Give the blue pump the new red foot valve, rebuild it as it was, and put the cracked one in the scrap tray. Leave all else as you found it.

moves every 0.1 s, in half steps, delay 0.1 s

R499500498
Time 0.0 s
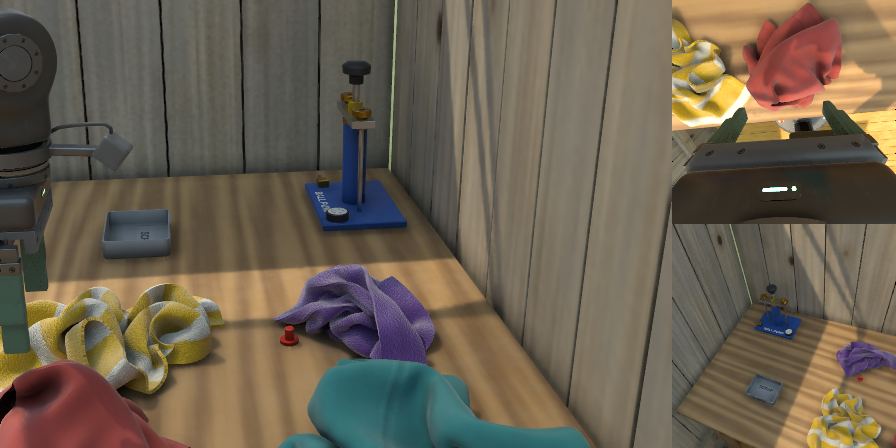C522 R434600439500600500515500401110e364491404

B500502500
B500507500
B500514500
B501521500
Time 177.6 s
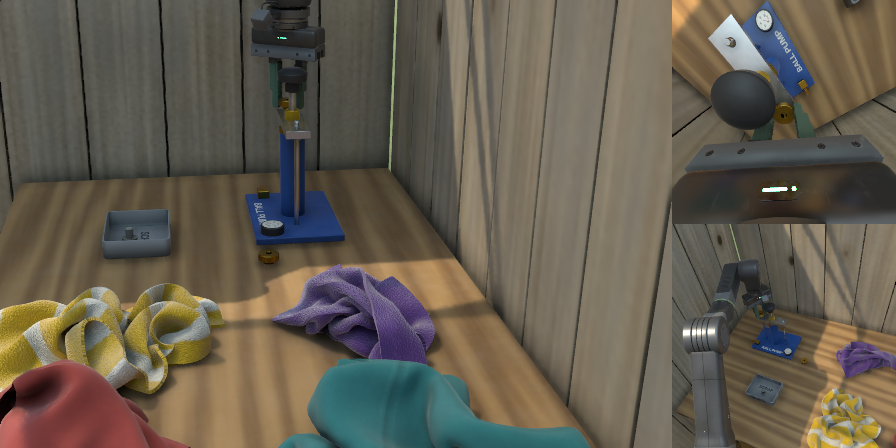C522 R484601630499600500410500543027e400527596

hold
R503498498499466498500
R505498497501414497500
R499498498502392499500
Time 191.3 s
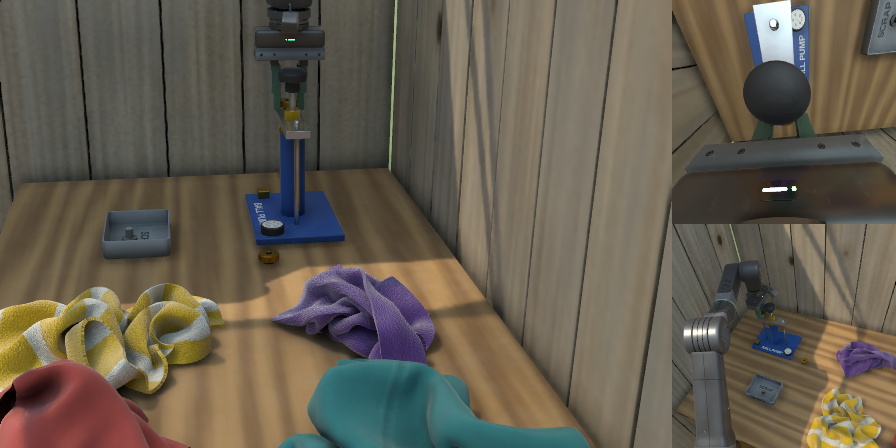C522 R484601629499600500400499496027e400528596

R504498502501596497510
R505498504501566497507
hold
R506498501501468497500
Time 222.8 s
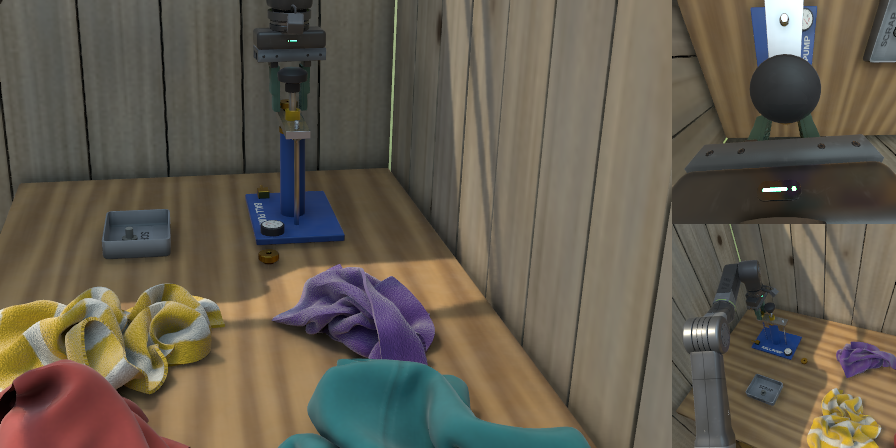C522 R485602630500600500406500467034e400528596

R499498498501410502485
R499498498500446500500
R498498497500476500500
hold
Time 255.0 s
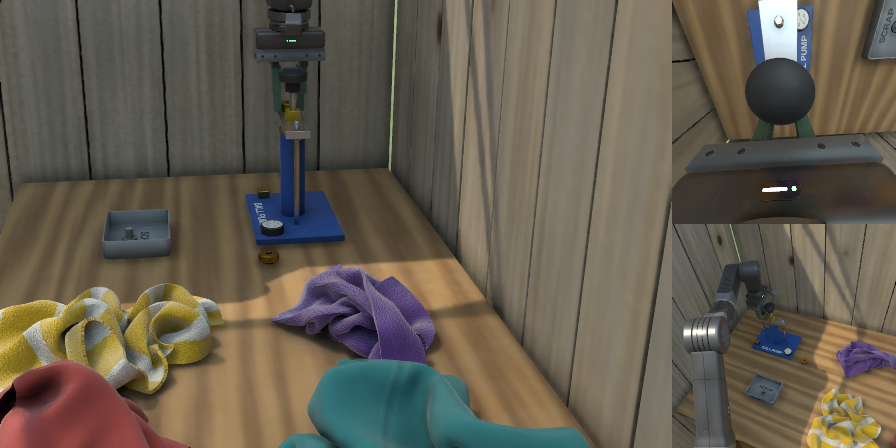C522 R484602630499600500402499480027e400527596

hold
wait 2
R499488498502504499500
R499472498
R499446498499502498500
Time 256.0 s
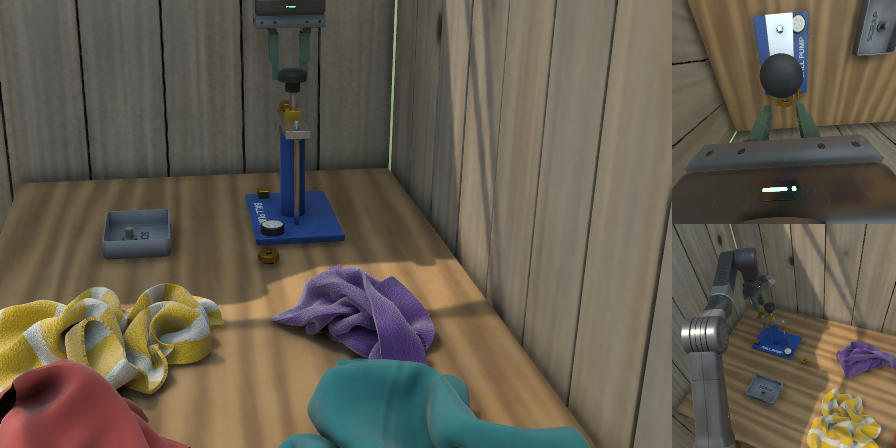C522 R485586630501600500402501483035e398525595

R495454440503528491503
R493480412502538489500
R493504398500544490506
R492538401501546494500
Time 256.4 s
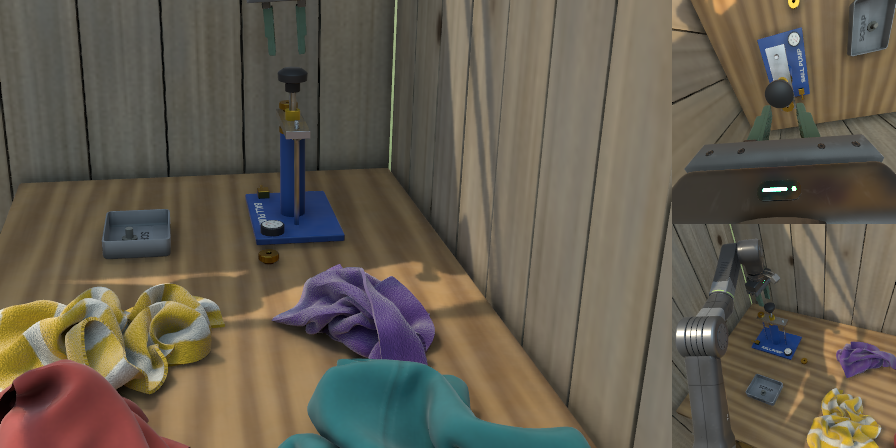C522 R484577618507600501400507501035e392516587

R494570410503546501500
R492592421502544503500
R490604429501542504500
R489608435502540506500
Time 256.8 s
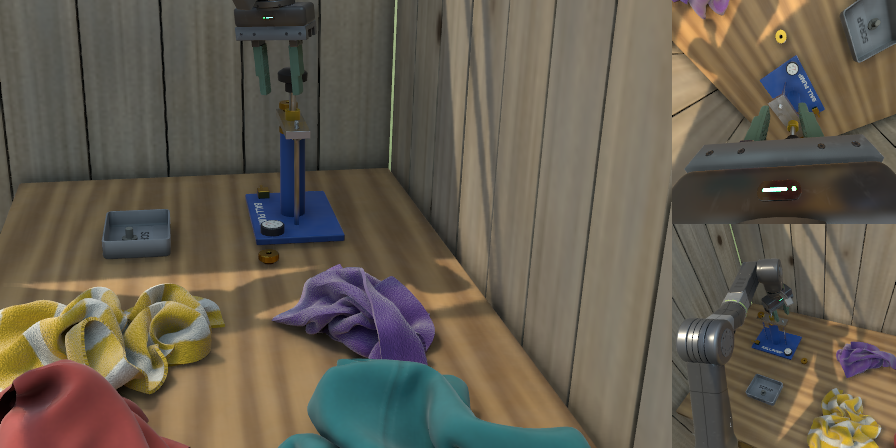C522 R483590598508600500407508535041e390511578

R490610439503538505500
R490610439503538505500
R489608442501540504500
R489602449501534504500
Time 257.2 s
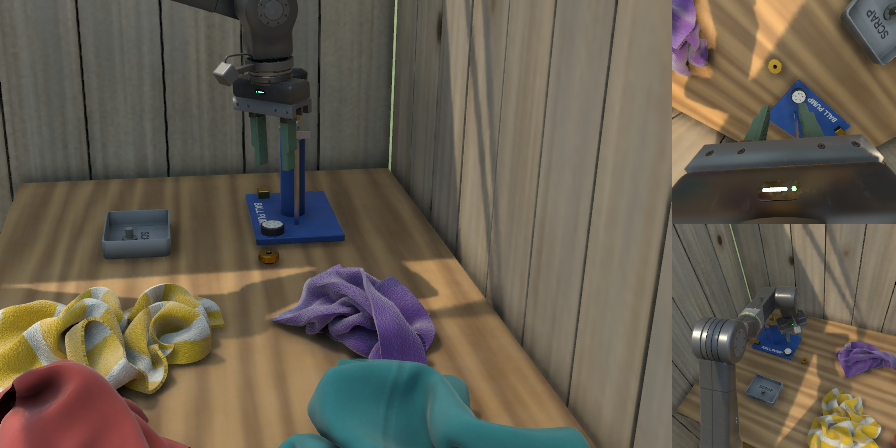C522 R481615584504600500421503562041e396515574

R492588460501528504500
R493564473499520503500
R494540485499510503500
R495518493
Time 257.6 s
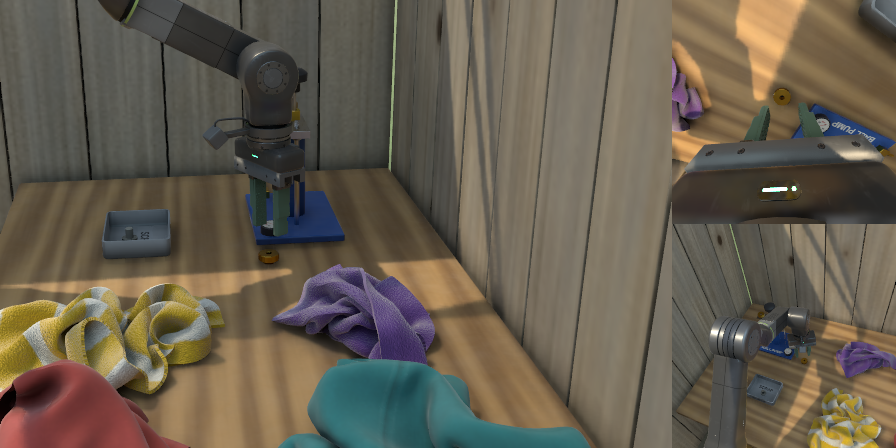C522 R479635575500600500437500578041e405522572

hold
hold
R500498500
hold
hold
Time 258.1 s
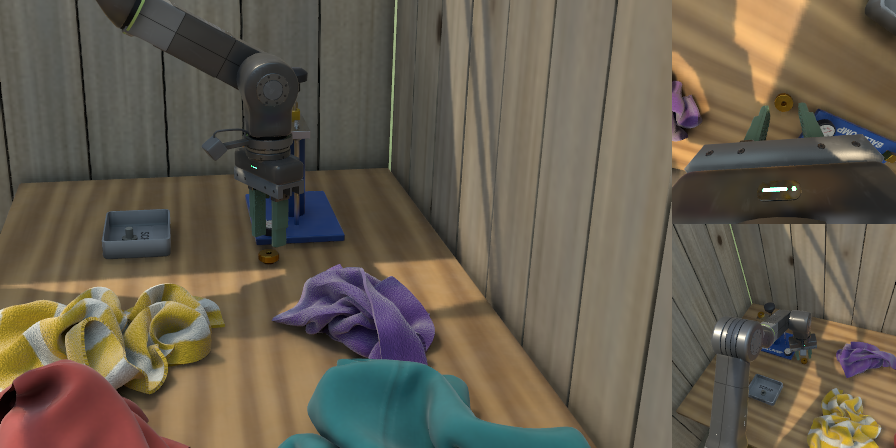C522 R479637575500600500438500578041e405523572

R500498500
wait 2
R497500499
hold
R497502499
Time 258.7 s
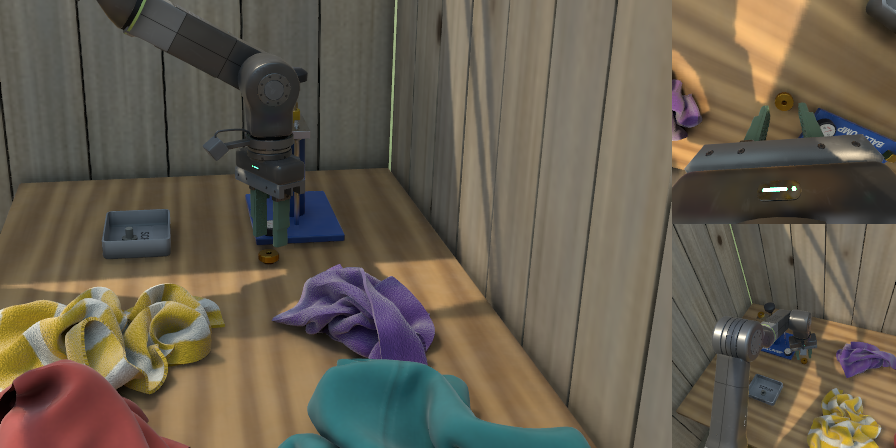C522 R480637575500600500438500578041e405523572

R496508498502502499500
R496518498
R499528498
R499532498
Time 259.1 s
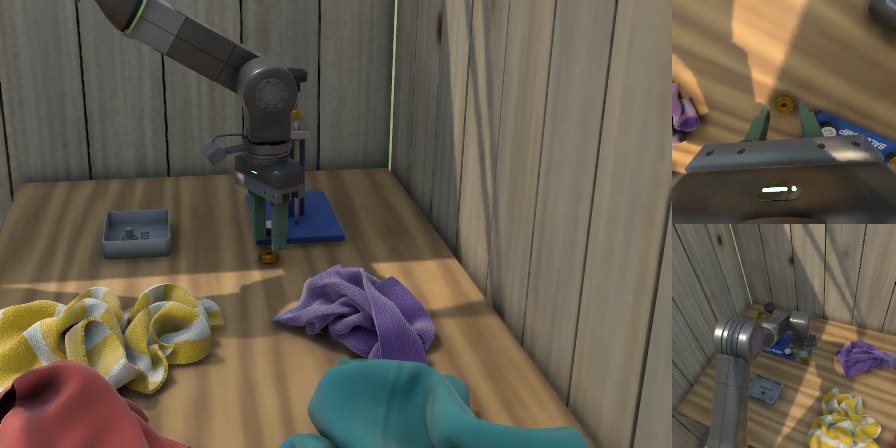C522 R479639575500600500438500579041e406523572

R499524498
R497512499
R497506499
hold
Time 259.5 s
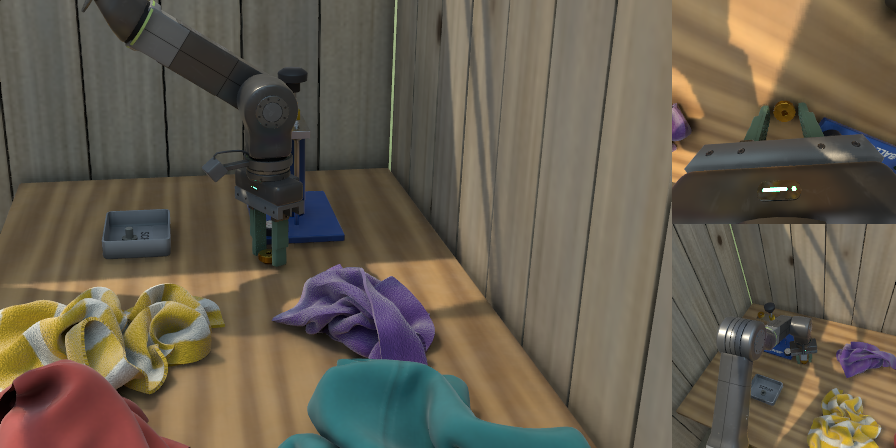C522 R479645575500600500438500579041e408526572

hold
R500498500500500500482
hold
R497498499
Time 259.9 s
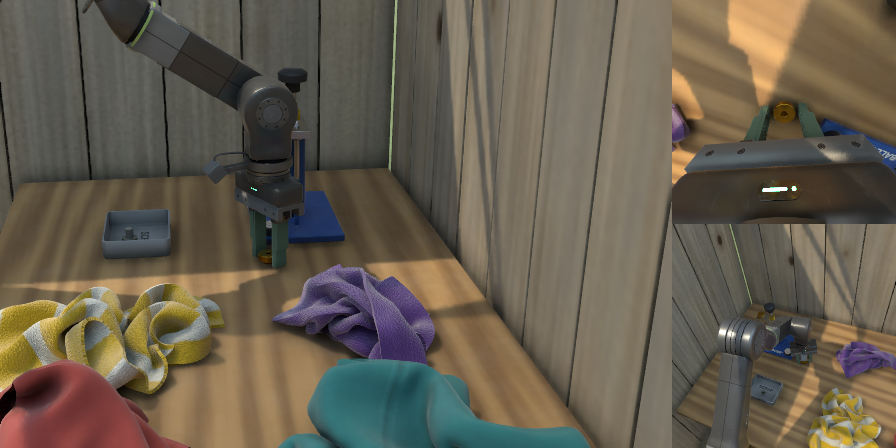C522 R479645575500600500438500579037e409526573

hold
hold
R500498500500500500493
R500498500500500500504
hold
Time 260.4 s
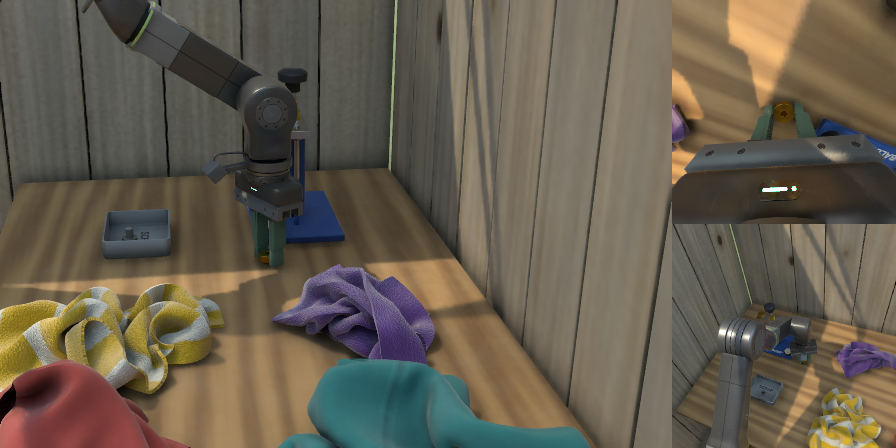C522 R479645575500600500438500579029e409526573

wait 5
R497498499
hold
R497498499
hold
hold
R497486499
R498472501500498500500
R502448506502488499500
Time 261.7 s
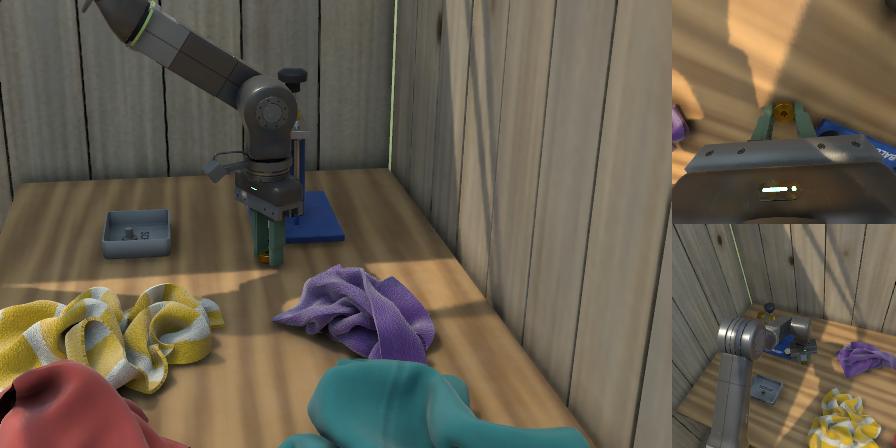C522 R479644575500600500438500579029e408526572

R505428514501476497500
R509408528501458497500
R514396539502442499500
R515390543503434501500
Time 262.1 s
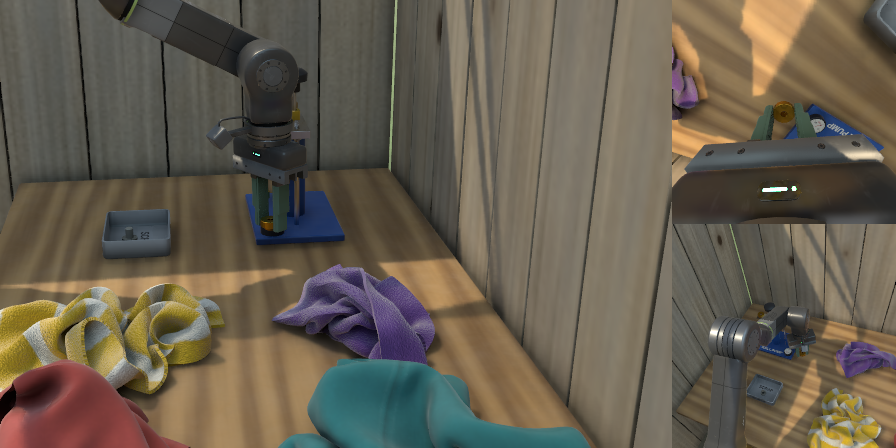C522 R480630578501600501425500566029e402520572

R515390543501430502500
R515394546500428500500
R514398549499426498500
R515400550499426498500
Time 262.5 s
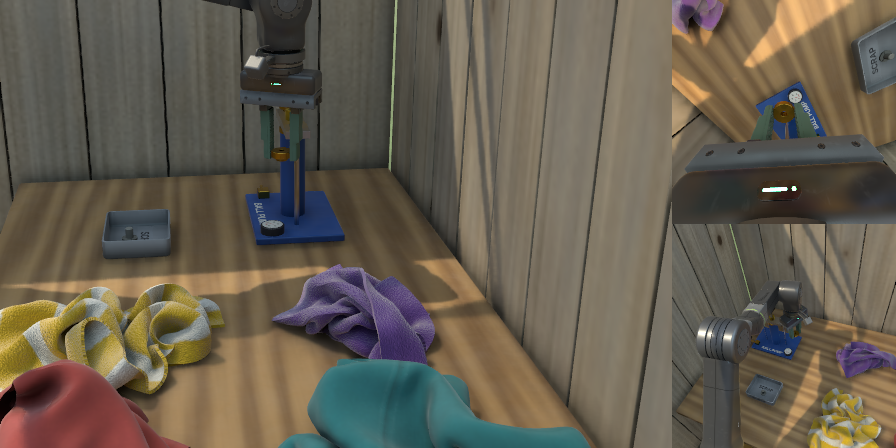C522 R484603589500600502401500512029e397516575

R515404553499428498500
R514416549499432498500
R511432544497440499500
R507458532498456501500
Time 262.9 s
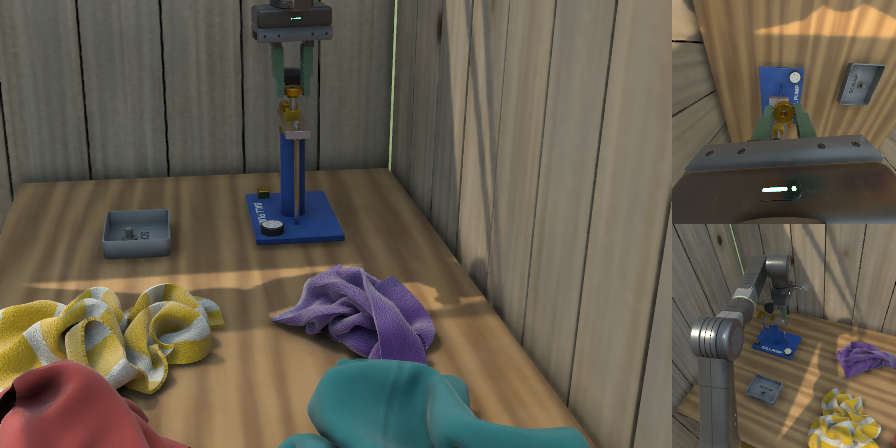C522 R487586599501600501406501465029e397517579

R503482522498472501500
R501500509500486500500
R498508501
R498506497
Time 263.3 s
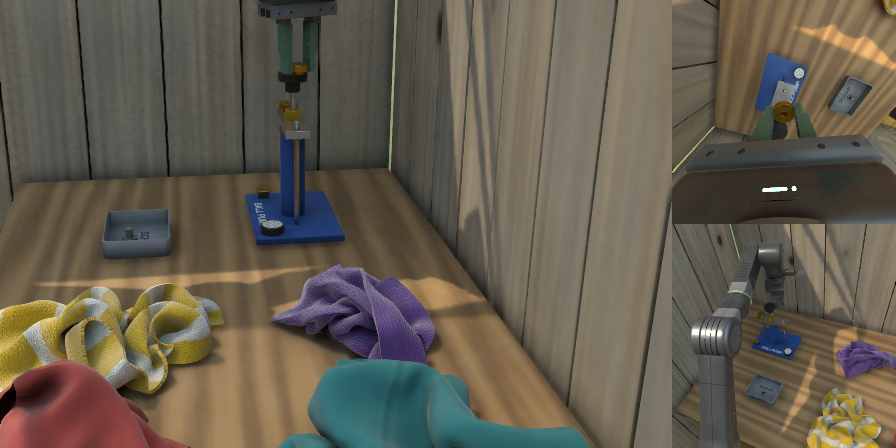C522 R489580605500600500417500444029e399520582

hold
R499498498500500500500
hold
R497500499500498500500
R496510501500492500500
